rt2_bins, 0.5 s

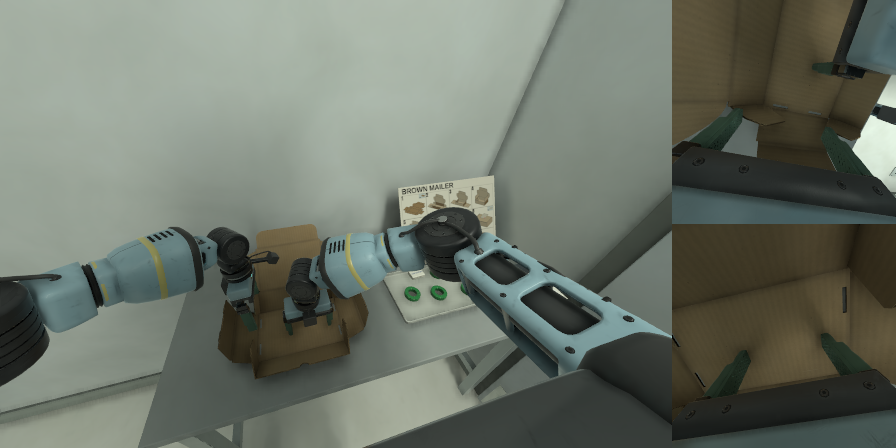R 470 -34 15, 1 0 -100, 1 -100 0, 99. L 521 107 83, -12 -6 -99, -99 0 12, 110. Base. Head -15 37. Camera 131 -22 627, 77 -20 -61, -25 -97 0

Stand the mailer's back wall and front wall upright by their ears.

0 128 128 128 128 128 128 24 94 128 130 128 141 129 0 128 128 128 128 128
